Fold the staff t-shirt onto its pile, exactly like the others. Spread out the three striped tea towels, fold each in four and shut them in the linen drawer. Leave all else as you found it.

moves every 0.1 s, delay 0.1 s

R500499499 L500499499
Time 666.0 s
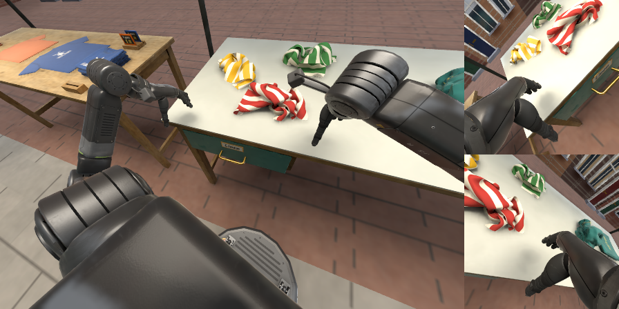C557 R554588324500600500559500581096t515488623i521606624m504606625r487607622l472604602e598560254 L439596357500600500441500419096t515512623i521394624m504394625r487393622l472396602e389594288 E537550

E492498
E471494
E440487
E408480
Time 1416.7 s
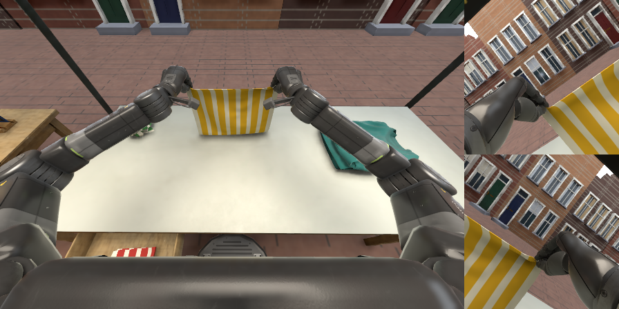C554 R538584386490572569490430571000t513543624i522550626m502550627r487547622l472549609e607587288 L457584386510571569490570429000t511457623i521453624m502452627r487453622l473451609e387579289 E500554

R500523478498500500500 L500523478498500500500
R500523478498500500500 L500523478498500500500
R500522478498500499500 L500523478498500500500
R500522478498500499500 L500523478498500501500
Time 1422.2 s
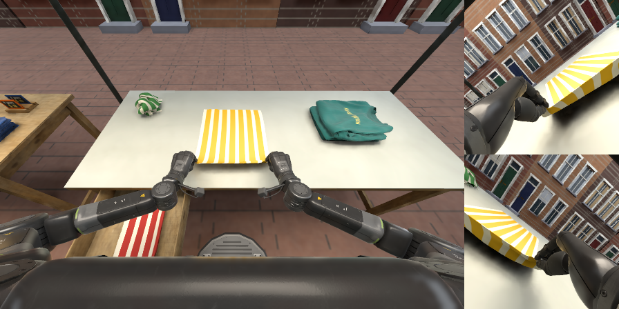C554 R538641343492581558489441580000t513543624i522551626m502550627r487547622l472549609e613606255 L457641343508581558488559420000t511457623i521453625m502451627r487453622l473451609e381598261 E500554

R500509493 L498509493
R501510491 L498510492
R501511491 L499511491
R501512492 L499512491
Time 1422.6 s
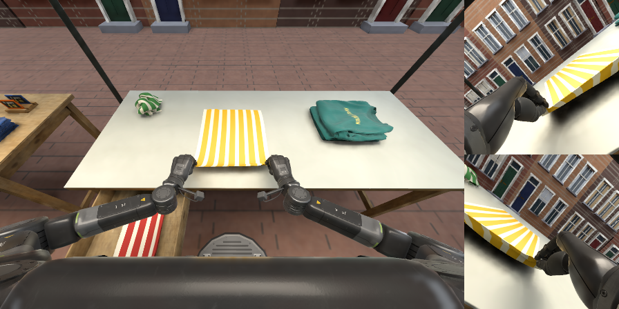C554 R538645340492581558489441580000t513543624i522551626m502550627r487547622l472549609e612607252 L457645340508581558488559420000t511457623i521453625m502451627r487453622l473451609e381600258 E500554

R501513492 L499512491
R500512491 L499513491
R500512491 L500512491
R500512492 L500512492
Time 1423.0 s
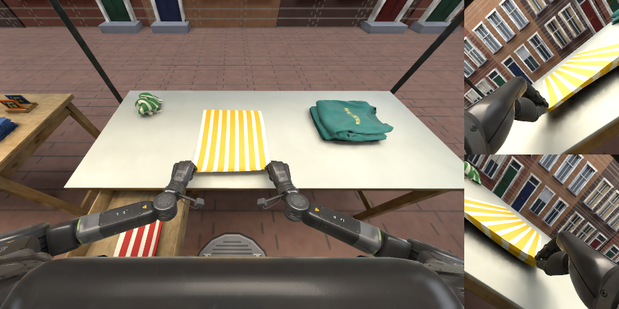C554 R538650336492581558489441580000t513543624i522551626m502550627r487547622l472549609e611609248 L456650336508581558488559420000t511457623i521453625m502451627r487453622l473451609e382602256 E500554

R500510493 L500510494
R500507495 L500507495
L499504497
hold
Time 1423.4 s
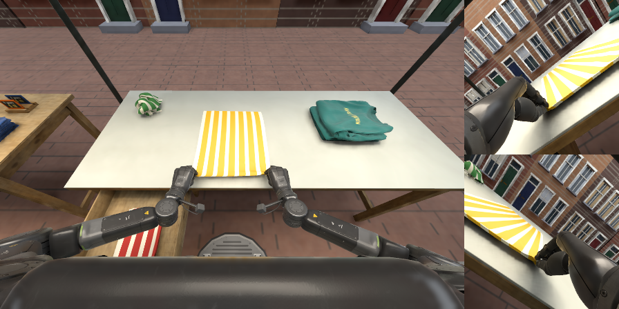C554 R538654334492581558489441580000t513543624i522551626m502550627r487547622l472549609e611610246 L456654334508581558488559420000t511457623i521453625m502451627r487453622l473451609e382603254 E500554

hold
L500499501
hold
Rt505525487i497484492m503491494r500502500l500502500 Lt507475489i498513494m503508495r500497500l499498500
Rt504508495i498498498m502502498r500507500l499507501 Lt505492496i499499499m502497498r500493500l498492501
Rt502487500i499512500m501514499r499518502l499518501 Lt504513501i500484502m502484499r499484501l499482501
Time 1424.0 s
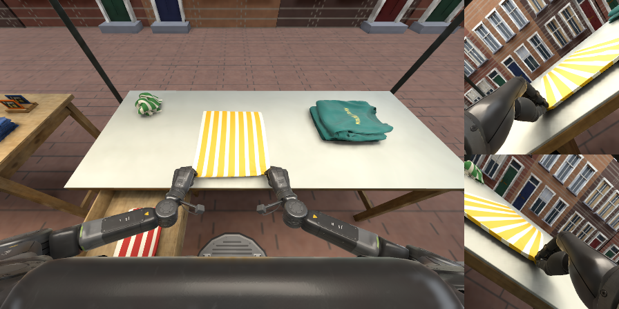C554 R538654334492581558489441580000t513544624i522551626m503551627r487548622l472550609e611610246 L456654334508581558488559420000t511456623i521452625m503450627r487452622l472450609e382603254 E500554

Rt503480501i499516500m501516499r500518500l500519500 Lt504521502i500479501m501482499r500482500l500480500
Rt502478502i499518499m501512499 Lt505523502i500481500m501487499l501487499
R500500500t500488501i500511500m501509500r501508499l501507499 Lt501512500m500491499r501492499l501493499
Rt500496500i500504500m500504500r500505500l501504499 Lt500503500i500496500m500496500r500495500
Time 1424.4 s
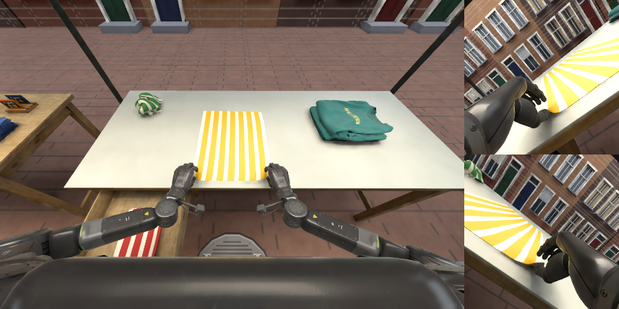C554 R538654334492581558489441580029t515524624i521569625m504567625r487567622l472570610e611610246 L456654334508581558488559420030t516476625i521431626m504432625r487434622l472430609e382603254 E500554

hold
Rt500501500i500499500 Li500501500r500498500
Lm500501500
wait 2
R502499496 L498500496
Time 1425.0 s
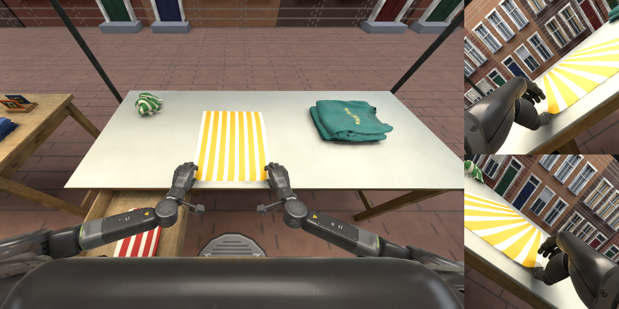C554 R538654334492581558489441580032t515523624i521570626m504570625r487571622l473573609e611610246 L456654334508581558488559420032t515477625i521430626m504430625r488429622l472428609e382603254 E500554

R504499492 L496499491
R506499488e508492495 L494499488e493493495
R506498487 L494498487e493493496
R505497490499500499500 L495496490499499500500
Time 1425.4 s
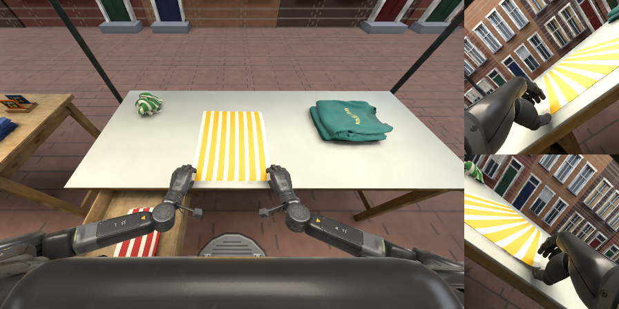C554 R541654329492581558489441580032t515523624i521570626m504570625r487571622l473573609e614607244 L454654329508581559488559420032t515477625i521430626m504430625r488429622l472428609e380600252 E500554

R504495493497500499500 L497495493497499500500
R503491496496501500500 L497491496496499500500
R502487497496502500500 L497488497496499500500
R502484498496502499500 L498484498495498501500
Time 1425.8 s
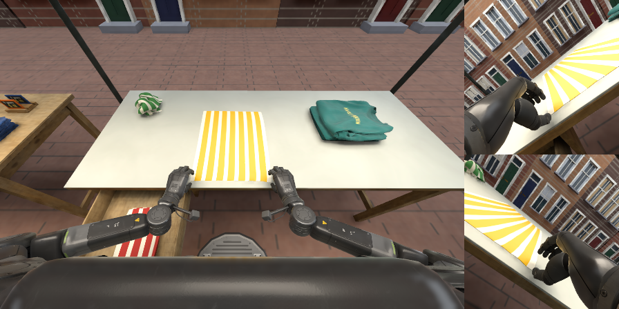C554 R542650326493583555490445583032t515523624i521570626m504570625r487571622l473573609e616604244 L453650326507583555490555417032t515477625i521430626m504430625r488429622l472428609e377598251 E500554

R502482499495501499500 L499482499495498501500
R501483500496501500500 L500483500496499501500
R501487501497501500500 L500487501497499500500
R500493501 L500492501
